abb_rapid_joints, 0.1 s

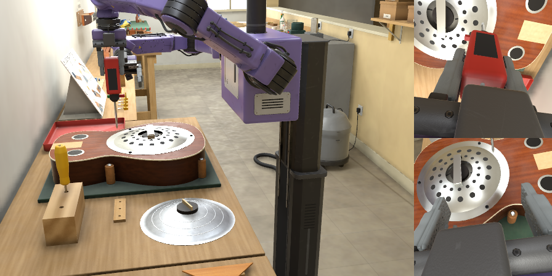R joints 85 75 97 110 -17 -73 -48, 467 -170 234, 0 87 -50, 100 0 0, 94. L joints 126 15 74 79 88 112 -67, 497 16 311, 1 1 -100, 100 -1 1, 46. Torso joints 785. Base. Camera 439 1378 552, -15 -93 -32, -99 17 -2
T_ROB_R: MoveAbsJ [85.2,74.7,97.1,109.7,-16.7,-72.6,-47.9], vmax, fine, tool0;
T_ROB_R: g_MoveTo 94.0;
T_ROB_L: MoveAbsJ [126.4,14.7,74.1,79.1,88.0,112.2,-67.2], vmax, fine, tool0;
T_ROB_L: g_MoveTo 46.3;
Set_torso [784.7];
Set_base [0.0,0.0,0.0];

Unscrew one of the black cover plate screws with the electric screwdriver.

T_ROB_R: MoveAbsJ [85.2,74.7,97.1,109.8,-16.7,-72.6,-47.9], vmax, fine, tool0;
T_ROB_L: MoveAbsJ [125.2,4.0,77.2,72.7,89.2,112.1,-61.6], vmax, fine, tool0;
T_ROB_L: g_MoveTo 36.2;
